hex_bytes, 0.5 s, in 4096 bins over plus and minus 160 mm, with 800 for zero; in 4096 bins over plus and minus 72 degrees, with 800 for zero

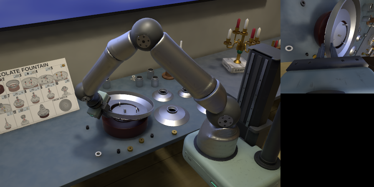R -143 721 944, 31 83 47, 42 -56 71, 17. Base. Camera 874, 0 54 84, 100 -1 0

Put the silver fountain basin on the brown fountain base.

80F63A99C6D17F6802ED5800800800
